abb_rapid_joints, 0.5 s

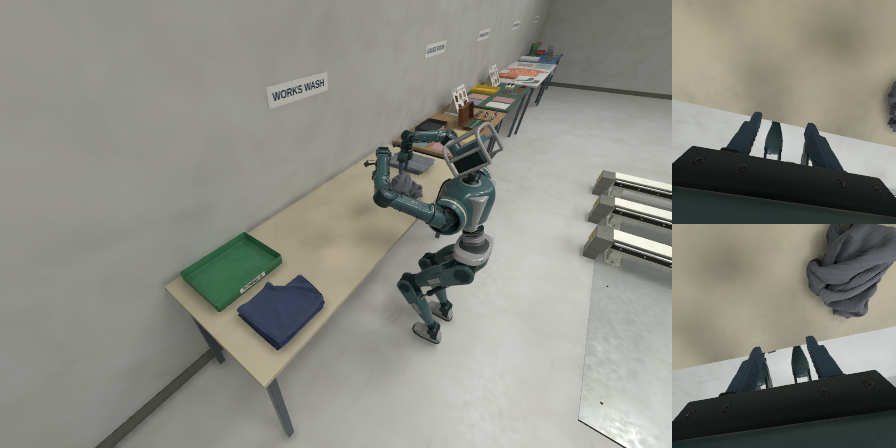R joints 120 33 -95 94 -64 99 -118, 440 -132 289, 0 0 -100, -1 -100 0, 60. L joints 118 36 -93 95 -66 102 -120, 441 148 291, -1 0 -100, 0 -100 0, 60. Torso joints 334. Base. Camera -188 1347 1110, 48 -61 -62, -79 -61 -2
T_ROB_R: MoveAbsJ [119.5,33.2,-95.3,94.2,-64.4,99.3,-117.7], vmax, fine, tool0;
T_ROB_R: g_MoveTo 60.1;
T_ROB_L: MoveAbsJ [117.6,35.9,-92.5,94.6,-66.1,101.9,-119.5], vmax, fine, tool0;
T_ROB_L: g_MoveTo 60.1;
Set_torso [334.3];
Set_base [0.0,0.0,0.0];

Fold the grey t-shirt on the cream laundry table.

Set_base [0.0,-62.6,0.0];
